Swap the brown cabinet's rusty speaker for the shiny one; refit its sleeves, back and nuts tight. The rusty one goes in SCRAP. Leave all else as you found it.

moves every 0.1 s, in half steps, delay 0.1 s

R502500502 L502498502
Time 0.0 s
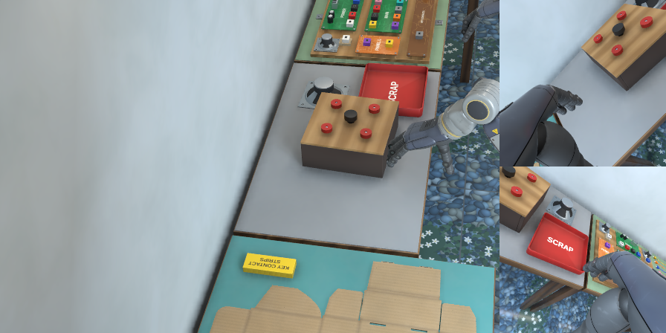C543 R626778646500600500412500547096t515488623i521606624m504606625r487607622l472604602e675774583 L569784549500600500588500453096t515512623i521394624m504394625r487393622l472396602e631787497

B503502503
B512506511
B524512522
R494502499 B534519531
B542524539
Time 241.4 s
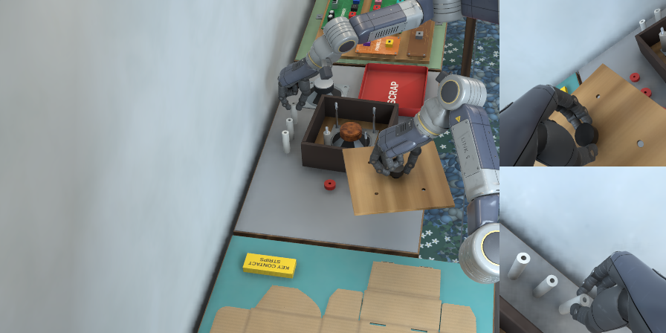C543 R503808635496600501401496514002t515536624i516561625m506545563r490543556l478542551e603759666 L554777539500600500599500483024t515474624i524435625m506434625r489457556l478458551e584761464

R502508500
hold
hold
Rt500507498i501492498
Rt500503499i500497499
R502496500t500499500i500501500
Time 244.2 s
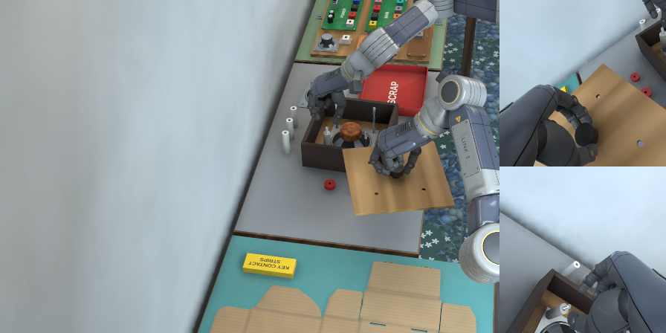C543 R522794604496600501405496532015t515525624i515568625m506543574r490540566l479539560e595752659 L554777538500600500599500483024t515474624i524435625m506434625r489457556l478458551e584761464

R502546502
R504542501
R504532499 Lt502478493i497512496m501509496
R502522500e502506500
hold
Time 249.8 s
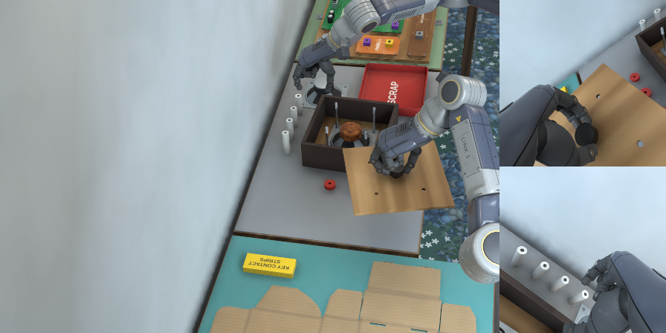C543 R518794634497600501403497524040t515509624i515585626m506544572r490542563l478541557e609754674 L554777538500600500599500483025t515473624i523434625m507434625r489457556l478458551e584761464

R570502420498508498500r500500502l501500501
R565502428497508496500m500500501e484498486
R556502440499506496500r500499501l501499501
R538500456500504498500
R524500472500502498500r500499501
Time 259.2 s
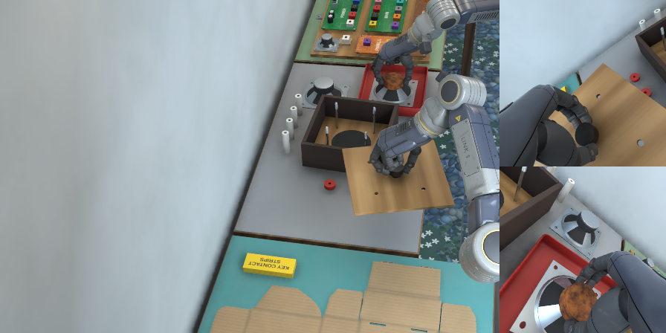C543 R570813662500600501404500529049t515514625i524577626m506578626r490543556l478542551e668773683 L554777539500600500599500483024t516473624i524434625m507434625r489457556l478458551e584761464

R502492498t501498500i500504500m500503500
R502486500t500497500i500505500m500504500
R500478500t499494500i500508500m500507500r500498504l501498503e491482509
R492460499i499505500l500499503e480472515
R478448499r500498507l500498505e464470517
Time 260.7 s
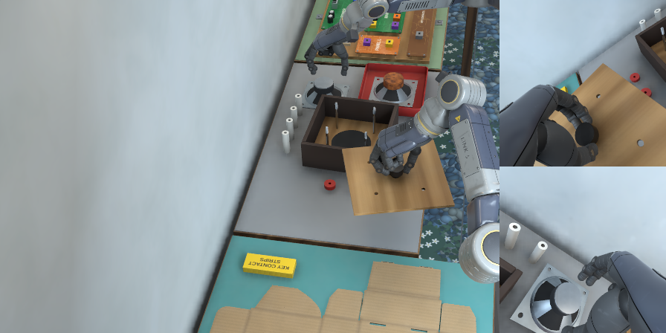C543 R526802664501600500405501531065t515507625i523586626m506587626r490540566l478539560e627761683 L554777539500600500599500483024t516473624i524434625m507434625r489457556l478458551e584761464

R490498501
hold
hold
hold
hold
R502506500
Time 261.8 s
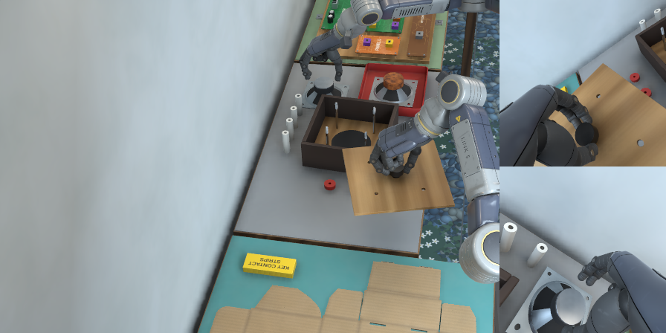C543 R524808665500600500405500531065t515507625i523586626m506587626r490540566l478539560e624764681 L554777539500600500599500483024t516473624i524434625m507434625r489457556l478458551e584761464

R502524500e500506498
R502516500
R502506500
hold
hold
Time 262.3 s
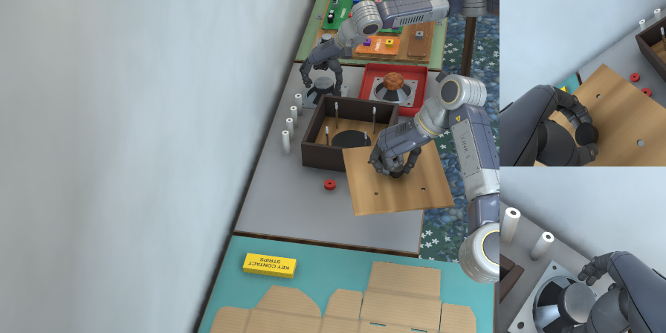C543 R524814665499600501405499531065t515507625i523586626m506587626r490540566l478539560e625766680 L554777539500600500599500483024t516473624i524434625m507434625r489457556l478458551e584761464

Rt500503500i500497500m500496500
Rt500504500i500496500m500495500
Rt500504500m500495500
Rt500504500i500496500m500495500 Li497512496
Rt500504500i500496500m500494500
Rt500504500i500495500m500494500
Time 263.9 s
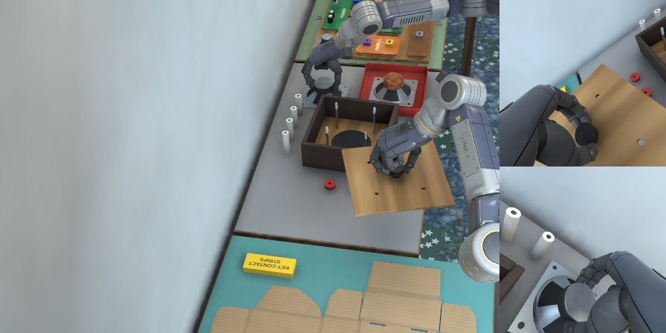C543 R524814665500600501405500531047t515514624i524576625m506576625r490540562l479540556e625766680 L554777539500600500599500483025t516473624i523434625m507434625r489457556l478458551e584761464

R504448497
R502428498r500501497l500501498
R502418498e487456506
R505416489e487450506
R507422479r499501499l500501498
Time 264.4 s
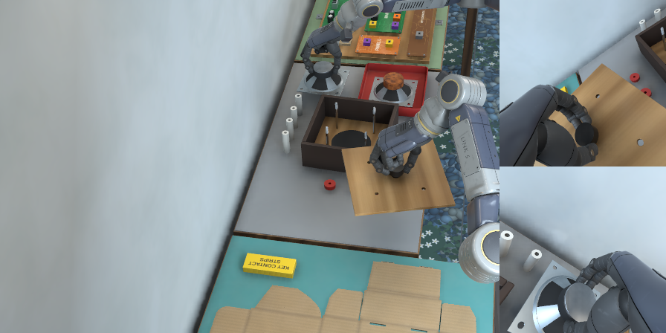C543 R524799665499600501405499531047t516514624i524576625m506576625r490541558l479541553e624759682 L554777539500600500599500483025t516473624i523434625m507434625r489457556l478458551e584761464

R514442454
R518462429
R523480416r500501499e476488489
R524488412e474488487
R524492412e469494482
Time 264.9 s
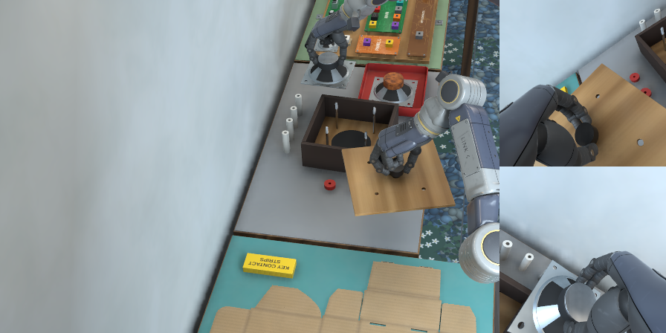C543 R527786650499600501405499531047t515514624i524576625m506576625r490542557l478542551e620752681 L554777539500600500599500483025t516473624i523434625m507434625r489457556l478458551e584761464

R524492412500502500500e465494479
R524492412e462492477
R522492412e455492468
R522492414e457492468
R521494420e457492464
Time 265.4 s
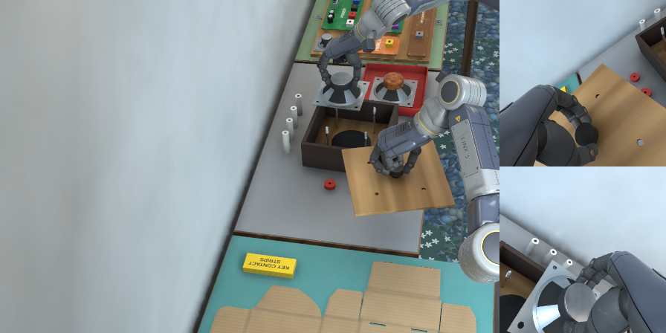C543 R533784626499600501405499532047t515514624i524576625m506576625r490542556l478542551e610750675 L554777539500600500599500483025t516473624i523434625m507434625r489457556l478458551e584761464

R516506443e470498474
R511518466 Lt501478493
R508520485
R503516495
hold
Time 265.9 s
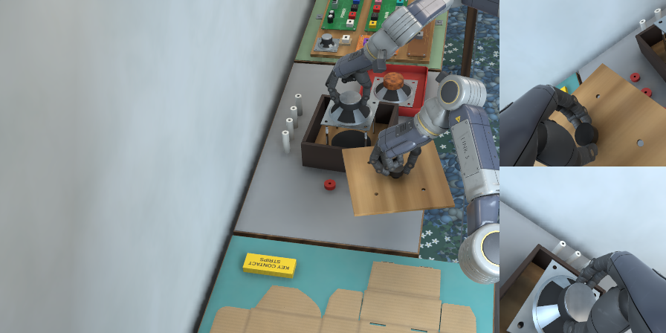C543 R537788612499600501405499532047t516514624i524576625m506576625r490542556l478542551e604751669 L554777538500600500599500483024t515473624i523434625m507434625r489457556l478458551e584761464

hold
hold
R502502502498500498500
R503506504495502497500
R503510504
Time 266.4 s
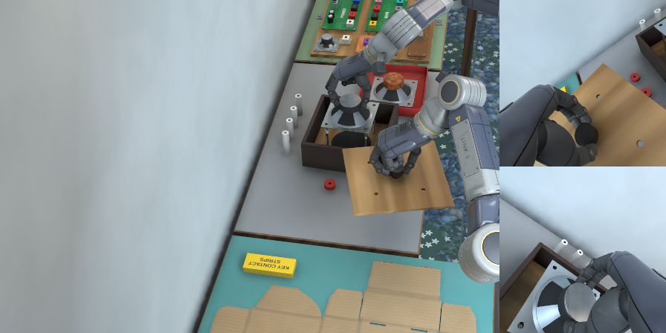C543 R537789612500600500405500532047t515514624i524576625m506576625r490542556l478542551e604752669 L554777538500600500599500483024t515473624i523434625m507434625r489457556l478458551e584761464

R502510502
hold
R504498499
hold
hold
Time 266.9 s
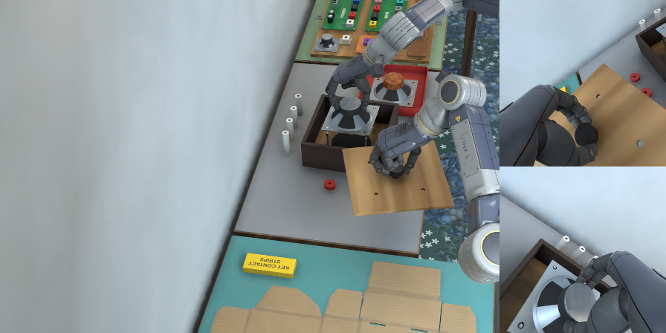C543 R537792613501600499406501533047t515514624i524576625m506576625r490542556l478542551e605754670 L554777539500600500599500483024t515473624i523434625m507434625r489457556l478458551e584761464

R502506500
R500518500500498500500
R500530500
R502540500e506518501
R504546499e506520499
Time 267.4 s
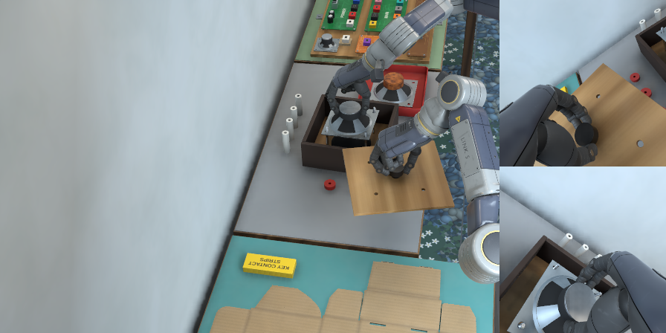C543 R537796613501600499405501532047t515514624i524576625m506576625r490542556l478542551e605756670 L554777538500600500599500483024t515473624i523434625m507434625r489457556l478458551e584761464

R504546499e506522499
R502542500e503522495
R502534502e506520497
R502524502e504512499
R502514500
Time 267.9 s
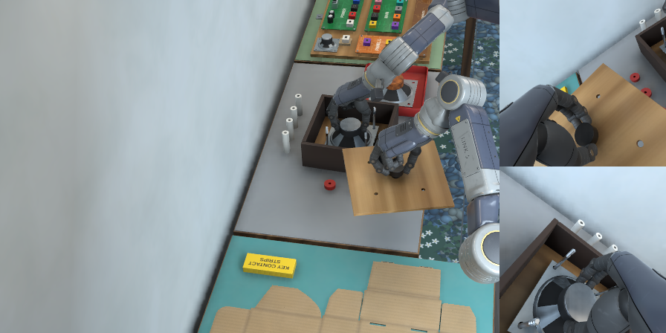C543 R537809612501600499405502532047t516514624i524576625m506576625r490542556l478542551e607762669 L554777539500600500599500483024t515473624i523434625m507434625r489457556l478458551e584761464

R502506500
hold
hold
Rt500516498i499492499m501492498r500501500 L502498500
Rt500506500i500497500m500497500
R502496500t500499500i500501500m500501500r500499500
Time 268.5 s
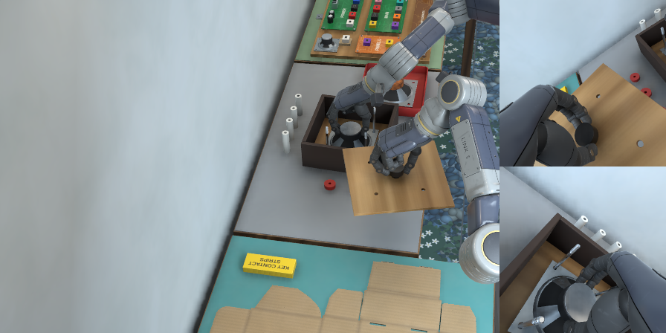C543 R537812613501600499405501532047t515513624i524576625m506576625r490542556l478542551e607763669 L554777538500600500599500483024t515473624i523434625m507434625r489457556l478458551e584761464

R502494500r500499500
R502486500t500499500i500502500m500502500
R502478500t500498500i500503500m500503500
R502464500t500493500i500509500m500509500r500500502l500499501
R502450500t500491500i500512500m500512500r500500504l500498504 Lt502478493i499511497m499510496
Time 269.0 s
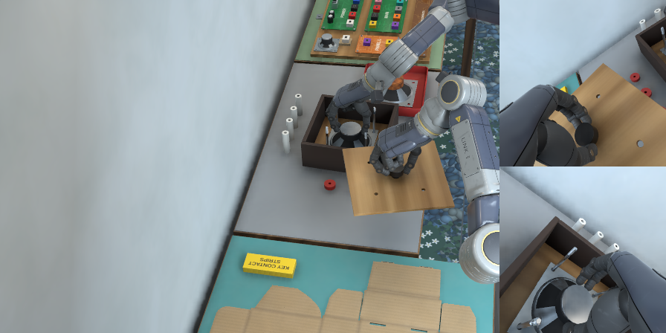C543 R537809612501600499405501532053t515510625i524578625m506578626r490542556l478542551e607762669 L554777538500600500599500483024t515473624i523434625m507434625r489457556l478458551e584761464

R504444501t500494500r500499503l500499503e492472501
R502444502r500499506l501499505e492466503
R502458500
R502474500i500501500r500500504l500500503
R502488500t500501500r500500502l500500502
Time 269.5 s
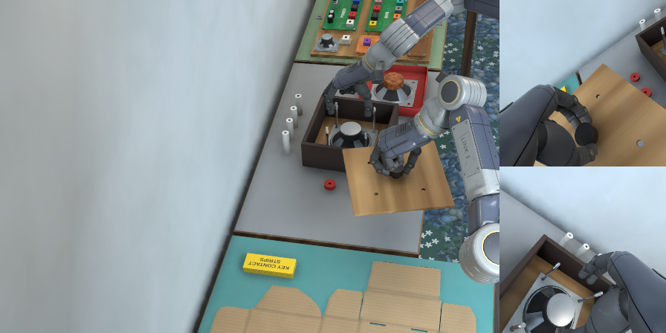C543 R537795613501600499405501532073t515502625i524590625m506590626r490540563l479540557e605755670 L554777538500600500599500483024t515473624i524434625m506434625r489457556l478458551e584761464

Rr500500502
hold
Rl500500501
hold
Rt500498500i499502500m500495499
Rt500494500i496507500m499477491
Rt500489499i494512499m499462473
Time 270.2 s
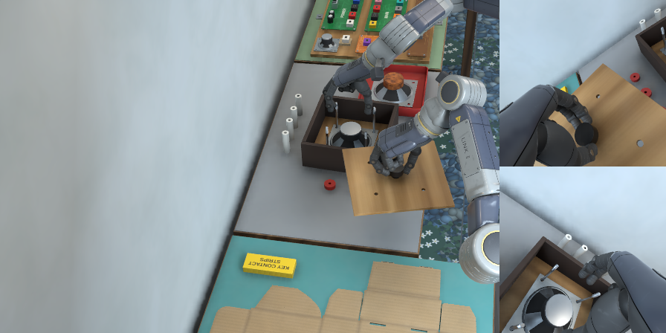C543 R537794612501600499405501532072t515502625i523592625m506586625r490541566l478540559e605754670 L554777538500600500599500483024t515473624i524434625m506434625r489457556l478458551e584761464

Rt500488498i493512498m500463460
Ri498507499m499480463
Rt500495499i498503499m500493482
Rt500498500i498500500m501498493
Rm501499495
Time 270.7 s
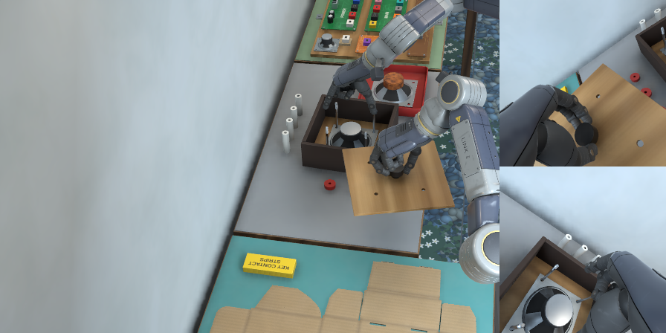C543 R537794612501600499405501532072t515488623i517606624m505544579r490541566l478540559e605754670 L554777538500600500599500483024t515473624i524434625m506434625r489457556l478458551e584761464

hold
Rt500509501i499496501
R497498506t500512502i500489502
R488498516500498500500t500513501i500489501
R476498532500496500500t500512500i500487500
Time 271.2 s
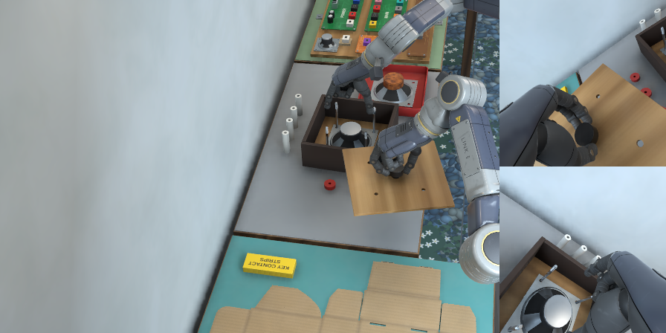C543 R536794613501600499405501532058t515497625i515597626m506543574r490541566l478540559e605754670 L554777538500600500599500483024t515473624i524434625m506434625r489457556l478458551e584761464

R466500545500496502500t500510500i500489500
R455500557501494504500t500511500i500488500
R447498566501492504500t500512500i500488500e512496510
R441498571501492504500t500510500i500488500e507494507
R441498571503492504500t500509500i500489500e500494502
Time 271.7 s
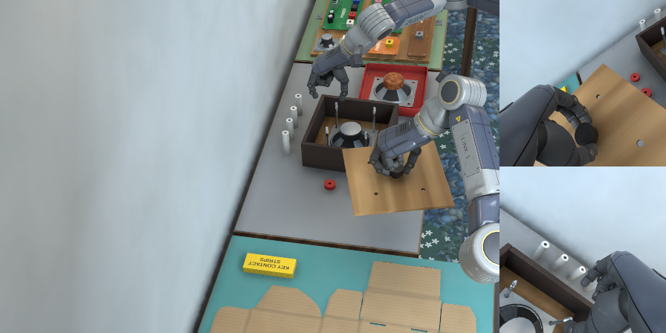C543 R523794628500600499404500526030t515516625i515578625m506543574r490541566l478540559e608755673 L554777538500600500599500483024t515473624i524434625m506434625r489457556l478458551e584761464

R441498571503492504500t500508500i500495500
R445500566501494504500t500500499i500498500
R455510555501494504500t501506498i501490498m500500499r500500499l501500499
R467518541501494504500t500503499i500497499m500501500r500499500l501500500
R483520523t501510499i501492498m500500498r500500498l500500499
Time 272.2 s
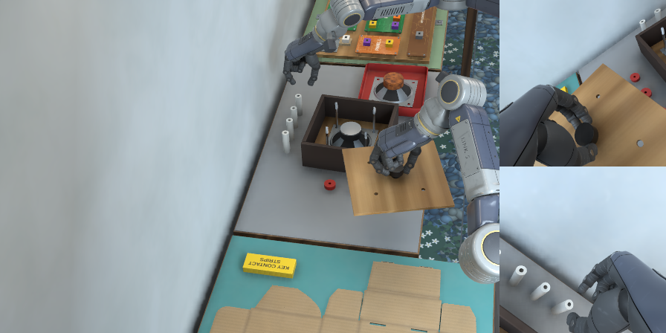C543 R508796646497600500402497520015t515525623i516565625m507543574r490540566l479540559e608755672 L554777538500600500599500483024t515473624i524434625m506434625r489457556l478458551e584761464

R495518507t499499501i499504501m500500501r500500501l500499501
R502510500t500501500i500498500m500500501r499500500
Rt499496501i499504501r500500501l500500501
hold
hold
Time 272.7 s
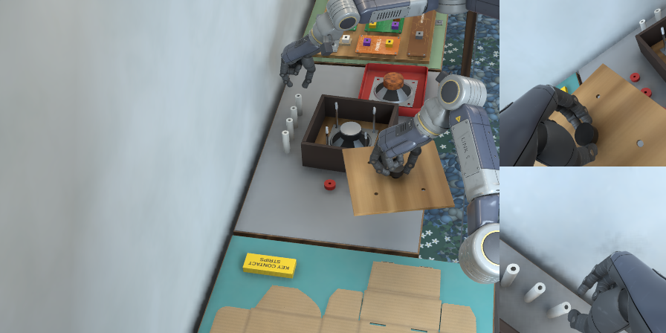C543 R506799648497600500402497519013t515526624i515566625m507544574r490540566l479539560e607757672 L554777538500600500599500483024t515473624i524434625m506434625r489457556l478458551e584761464

R502510500
R502522498i500501500e502508498
R502536498e501514496 Lt503478493i498512496
R502542500500502502500e501518496
R504538499
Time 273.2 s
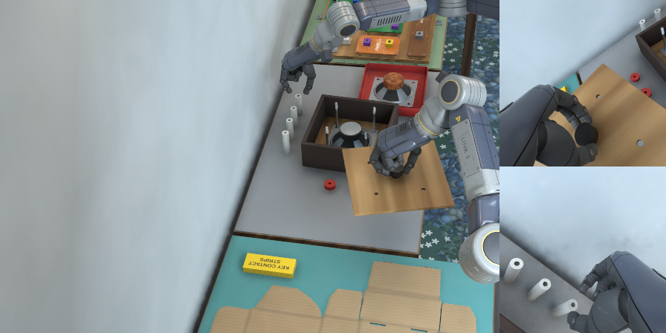C543 R506805648496600500402496519016t515525624i515568625m507544574r490540566l478539560e608759671 L554777538500600500599500483024t515473624i524434625m506434625r489457556l478458551e584761464

R504526499
R502512500
R502504500
hold
hold
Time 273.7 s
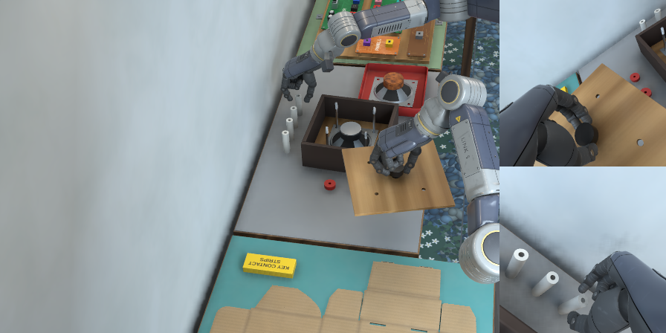C543 R506811648496600501402496520016t515525624i515568625m507544574r490540566l478539560e608762671 L554777538500600500599500483024t516473624i524434625m506434625r489457556l478458551e584761464

Rt500505500i500497500
Rt500506500i500496500
Ri500496500
Rt500505500i500496500
Rt500504500i500496500
Rt500505500i500496500
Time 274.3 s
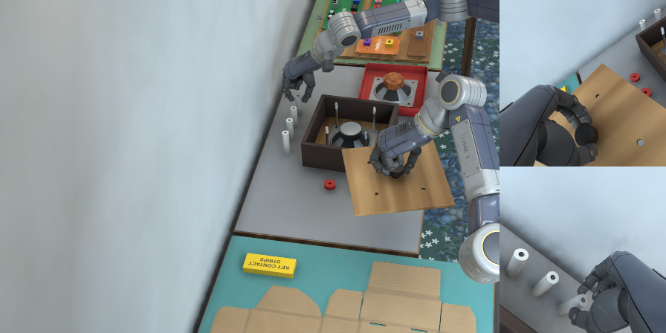C543 R506811648496600501402496520007t515531625i515564625m507544574r490540566l478539560e608762671 L554777538500600500599500483024t516473624i524434625m506434625r489457556l478458551e584761464

Rt500501500i500499500
Rt501504498i501496498m500500499r500500499l500500499
Rt501509497i501491497m500500497r500500497l501500497
Rt501510497i501490497
R502496500m500500497r500500497l501501497
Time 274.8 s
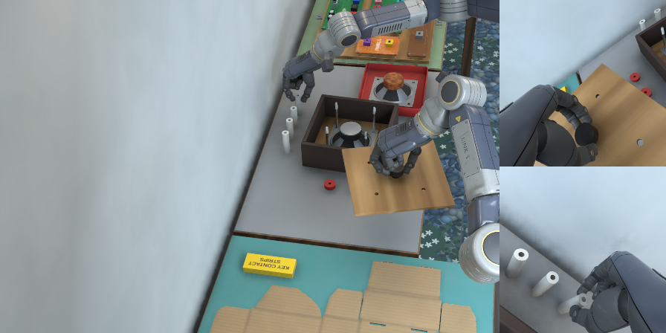C543 R506811648496600501402496520004t515534624i516561625m507544573r490540565l479539558e608762671 L554777538500600500599500483024t516473624i524434625m506434625r489457556l478458551e584761464

R502488500m500500497r500500497
R502476500t500510497m500500497r500500497l500500498
R504458497m500500497r500500497l500500498
R509442493t501511497m500500497r500500497l500500498
R516432482m500500497l500501498e497466506
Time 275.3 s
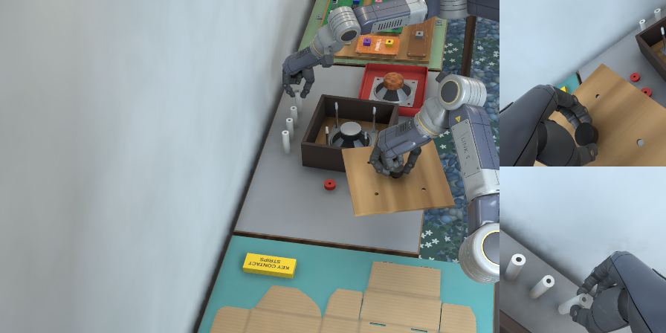C543 R506806648496600501402496520003t515534624i516561625m507544568r490540560l479540554e608760671 L554777538500600500599500483024t516473624i524434625m506434625r489457556l478458551e584761464

R524432468m500500497r500501498l500501498e497462506
R538440452502504500500
R550452436500506500500t501510497i502490497m500501498r499501499l500501498 Lt501478493m500510496
R555466430500506500500
R558478425500506498500m500501498r500501499
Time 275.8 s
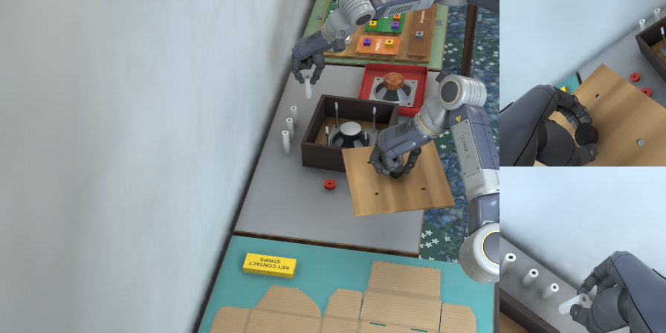C543 R514789637495600501403495522003t515534624i516561625m507544564r490541557l478541552e608752673 L554777538500600500599500483024t515473624i524434625m506434625r489457556l478458551e584761464

R558484423500506498500e484488488
R558484423500504500500e482484486
R560484423500504500500r499501499e477488481
R560484423500506498500e472492476
R558484423500506498500e468486470
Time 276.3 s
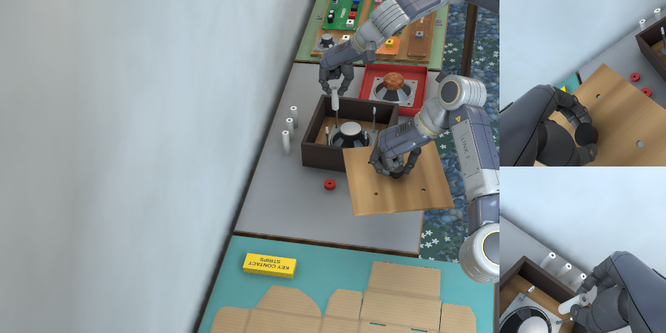C543 R530784616495600501404495527004t515535624i516561625m507545562r490542556l478542551e605749671 L554777538500600500599500483024t515473624i524434625m506434625r489457556l478458551e584761464

R556486425500504500500
R548498439500504500500
R536510455
R521518475500502498500t502508497i501492497r500501500
R509518493t501505499i500495499m500500501l500500501
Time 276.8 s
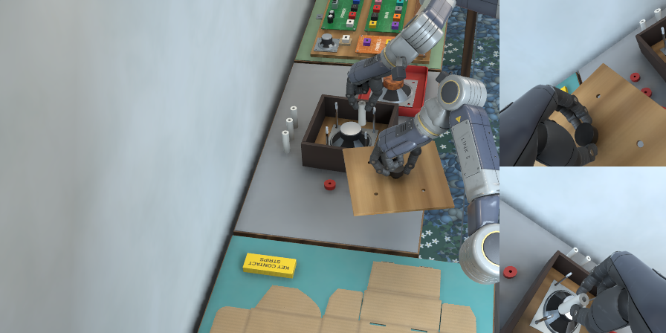C543 R544783598495600502405495531004t515535624i516561625m507545562r489542556l478542551e597747662 L554777538500600500599500483024t515473624i524434625m506434625r489457556l478458551e584761464

R502512502t501504499i500497499m500499502r500500501
Rm500499503r500499502l501499502
Rt500504499i500496499r500499502l501499502
R502498500m499500502r500499502
Rt500505499i501494499
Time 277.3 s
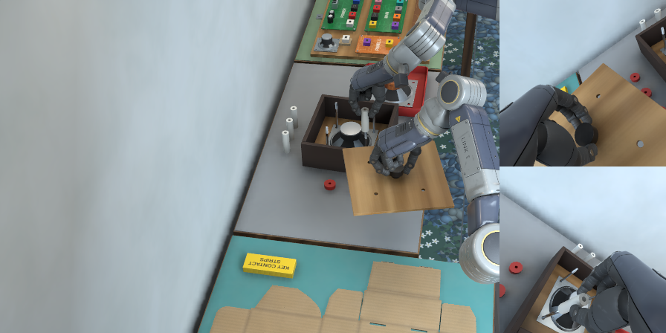C543 R545786597496600502405496532004t516534624i515562625m507544565r490542558l478541552e596749661 L554777538500600500599500483024t515473624i524434625m506434625r489457556l478458551e584761464

R504502499500500502500m500500501
R506504499t500506498i501493498
R506508499502500502500r500500499
R504510499t501507498m500500499
R504510499r500501499
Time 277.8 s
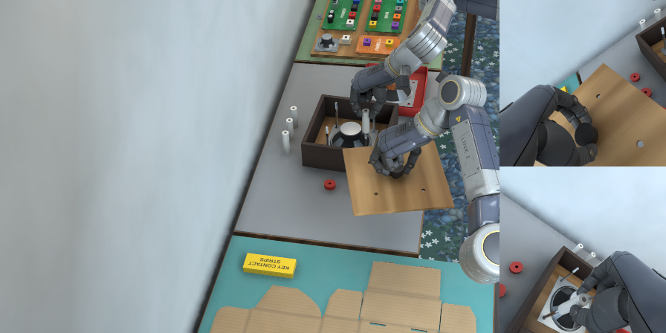C543 R545787597495600502405494532004t515534624i516561625m507544566r490542559l478541553e596749661 L554777538500600500599500483024t515473624i524434625m506434625r489457556l478458551e584761464

R502508500
R502504502
hold
hold
hold
